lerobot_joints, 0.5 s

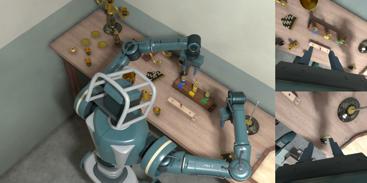R joints 101 62 -82 104 -80 106 -12, 432 -309 1082, 0 0 -100, 83 -56 0, 49. L joints 109 4 -88 56 104 -102 -113, 532 7 1128, 0 0 -100, 22 -98 0, 49. Torso joints 392. Base. Camera -473 -605 2559, 41 41 -81, 68 -73 -2
{"right_j1.pos": 101.4, "right_j2.pos": 61.7, "right_j3.pos": -81.7, "right_j4.pos": 103.8, "right_j5.pos": -80.4, "right_j6.pos": 106.4, "right_j7.pos": -12.4, "right_grip.pos": 45, "left_j1.pos": 108.6, "left_j2.pos": 4.1, "left_j3.pos": -88.5, "left_j4.pos": 56.5, "left_j5.pos": 103.8, "left_j6.pos": -102.4, "left_j7.pos": -113.3, "left_grip.pos": 45, "t1.pos": 392.1, "forward.pos": 0.0, "left.pos": 0.0, "turn_left.pos": 0.0}

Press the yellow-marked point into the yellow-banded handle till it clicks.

{"done": true}
